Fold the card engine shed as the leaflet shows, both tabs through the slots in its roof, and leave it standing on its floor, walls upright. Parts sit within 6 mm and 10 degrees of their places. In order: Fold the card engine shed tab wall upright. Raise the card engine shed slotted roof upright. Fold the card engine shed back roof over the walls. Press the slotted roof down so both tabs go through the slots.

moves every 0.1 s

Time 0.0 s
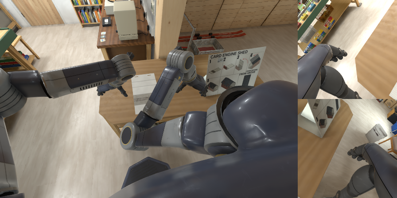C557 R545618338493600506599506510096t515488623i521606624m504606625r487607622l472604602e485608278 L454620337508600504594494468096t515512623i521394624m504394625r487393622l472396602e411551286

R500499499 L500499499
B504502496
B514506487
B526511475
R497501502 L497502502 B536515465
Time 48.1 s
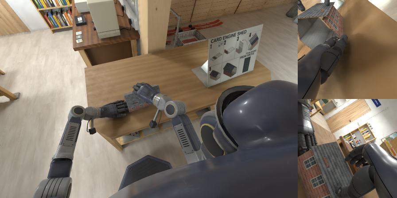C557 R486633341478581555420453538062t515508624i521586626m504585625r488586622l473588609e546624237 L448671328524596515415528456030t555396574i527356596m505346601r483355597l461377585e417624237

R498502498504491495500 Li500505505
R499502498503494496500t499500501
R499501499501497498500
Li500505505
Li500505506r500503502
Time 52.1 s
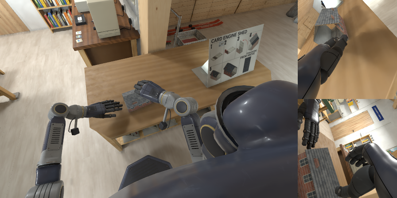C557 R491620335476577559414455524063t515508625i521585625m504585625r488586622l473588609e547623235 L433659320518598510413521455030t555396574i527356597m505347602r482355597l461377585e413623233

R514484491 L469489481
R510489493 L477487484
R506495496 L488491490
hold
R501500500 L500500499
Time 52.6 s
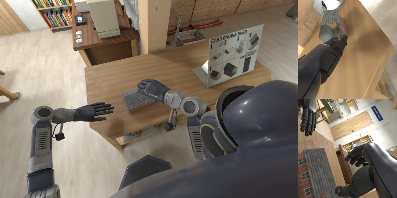C557 R494616332476578558414455524062t515508625i521585625m504585625r488586622l473588609e546623233 L425655315518598510413521455030t555396574i527356597m505346602r482355597l461377585e412623229

hold
hold
hold
hold
hold
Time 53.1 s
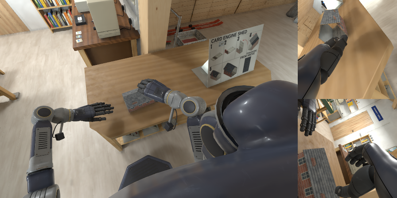C557 R494616332476578558414455524062t515508625i521585625m504585625r488586622l473588609e546623233 L424655315518598509413520455030t555396574i527356597m505346602r482355597l461377585e412623229

hold
hold
hold
hold
hold
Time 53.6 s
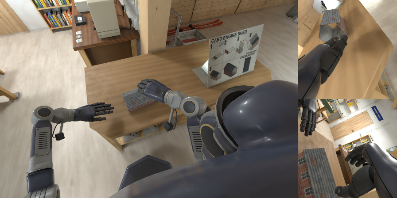C557 R494616332476578558414455524062t515508625i521585625m504585625r488586622l473588609e546623233 L424655315518598509413520455030t555396574i527356597m505346602r482355597l461377585e412623229

done
